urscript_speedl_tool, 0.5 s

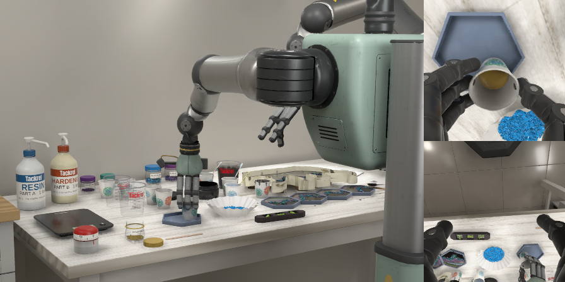R 226 265 1720, 0 100 0, -85 0 -53, 101, tips 0 -60 145, 23 102 129, 0 59 147, -23 102 129. L -64 493 1968, -1 100 3, 5 -3 100, 46, tips 0 33 145, 23 -25 146, 0 -31 147, -23 -25 146. Camera 548, 0 16 99, 100 -1 0

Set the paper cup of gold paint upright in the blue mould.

speedl(in_tool([0.000, 0.000, 0.000, 0.00, 0.00, 0.00]), a=5) # right
rq_move(49) # right
set_thumb([0.000, 0.000, 0.000]) # right
set_index([0.000, 0.000, 0.000]) # right
set_middle([0.000, 0.000, 0.000]) # right
set_ring([0.000, 0.000, 0.000]) # right
speedl(in_tool([0.000, 0.000, -0.020, 0.00, 0.00, 0.00]), a=5) # left
rq_move(196) # left
set_thumb([0.000, 0.000, 0.000]) # left
set_index([0.000, 0.000, 0.000]) # left
set_middle([0.000, 0.003, 0.001]) # left
set_ring([0.000, 0.003, 0.001]) # left
